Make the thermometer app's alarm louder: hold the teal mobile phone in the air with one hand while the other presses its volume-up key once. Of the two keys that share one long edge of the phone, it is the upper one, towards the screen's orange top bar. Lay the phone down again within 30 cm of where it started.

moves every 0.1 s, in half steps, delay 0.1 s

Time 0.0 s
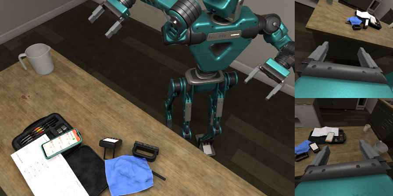C550 R449641462430546445431475568094e529607433 L606685416431549448433482572094e690710470

hold
R495510486
R485524464500502497500
R474538442503504490500
R468548427505506486500
R467554422505508484500
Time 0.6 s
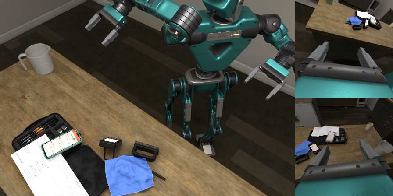C550 R443649451432551448431478569094e530616424 L606685416431549447433482572094e690710470

R467556420505510484500
R467556420507510482500
R467558420506508481500
R466558421504508482500
R466558421504508482500e496540481
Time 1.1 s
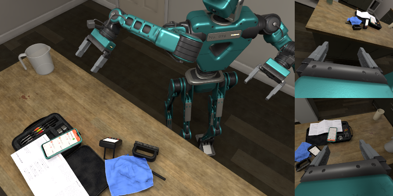C550 R434665429438565457434486574094e531632414 L606685416431549447433482572094e690710470

R466558421505508484500e491536484
R467558422507510482500
R465560424506510481500
R465562424504508482500
R466562425505508484500
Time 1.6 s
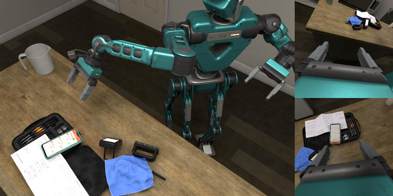C550 R426680410446576465439493579094e527640411 L606685416431549448433482572094e690709470

R465562426505508484500
R464566429504508482500
R464568432504508482500
R465566436505508484500
R468566447505508486500
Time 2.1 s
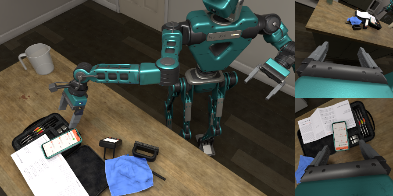C550 R415700389458587474445499584094e512652409 L606685416431549448433482572094e690710470

R472556463503504490500
R480538477
R490518490500500500500
R496506495
hold
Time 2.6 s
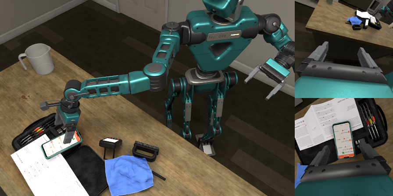C550 R411709383461589476447500585094e504658410 L606685416431549448433482572094e690710470

hold
R500500500
R500500500
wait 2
R491518494
R482534486499500498500
R478542484
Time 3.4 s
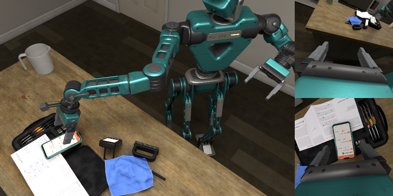C550 R410711383461589476447500585094e503659410 L606685416431549448433482572094e690709470

R480540487
R484534489
R488528491
R490522493
R494516495
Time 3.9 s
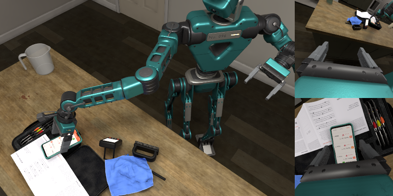C550 R405721379462589475447501585094e497665412 L606685416431549448433482572094e690709470

hold
R500502500
hold
hold
R500500500500500500466
hold
